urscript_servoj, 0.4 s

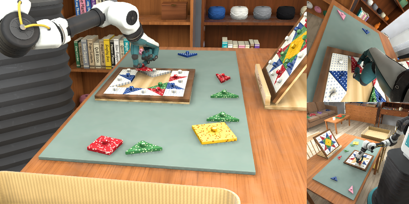R joints -19 32 123 35 -62 -9, 350 -285 46, 0 0 -100, 91 42 0, 3, tips 18 34 106, 18 58 108, 7 45 64, -10 42 58, -22 42 52. Torso joints 361. Base. Camera -206 -1314 414, 46 80 -39, 86 -51 -3
servoj([-0.3269, 0.5579, 2.1546, 0.6159, -1.0767, -0.1496])
rq_move(248)
set_thumb([0.018, 0.034, 0.106])
set_index([0.018, 0.058, 0.108])
set_middle([0.007, 0.045, 0.064])
set_ring([-0.010, 0.042, 0.058])
set_little([-0.022, 0.042, 0.052])
set_torso([0.361])
set_base([0.000, 0.000, 0.0000])

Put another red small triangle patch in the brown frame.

servoj([-0.3189, 0.4913, 2.0944, 0.5815, -1.0554, -0.2051])
rq_move(254)
set_thumb([0.018, 0.037, 0.104])
set_index([0.019, 0.053, 0.105])
set_middle([0.007, 0.044, 0.064])
set_ring([-0.010, 0.042, 0.057])
set_little([-0.021, 0.042, 0.052])
set_base([0.000, 0.000, 0.0006])
